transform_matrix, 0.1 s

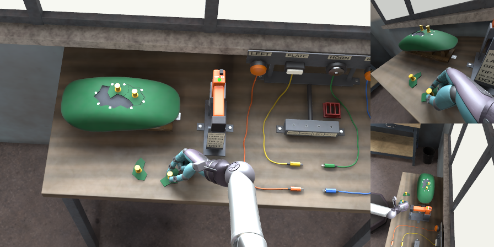R 510 -124 23, -30 66 -69, 95 30 -12, 3, tips 15 33 124, 16 59 125, 6 44 73, -10 40 65, -21 39 58. Camera -95 -200 1649, 42 3 -90, 9 -100 1
matrix: -0.131 0.946 -0.296 0.510 0.692 0.301 0.656 -0.124 0.710 -0.119 -0.694 0.023; gripper: 0.003; thumb: 0.015 0.033 0.124; index: 0.016 0.059 0.125; middle: 0.006 0.044 0.073; ring: -0.010 0.040 0.065; little: -0.021 0.039 0.058

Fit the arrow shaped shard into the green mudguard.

matrix: -0.131 0.946 -0.296 0.509 0.692 0.301 0.656 -0.124 0.710 -0.119 -0.694 0.029; gripper: 0.001; thumb: 0.015 0.034 0.124; index: 0.016 0.057 0.125; middle: 0.006 0.044 0.072; little: -0.021 0.039 0.059
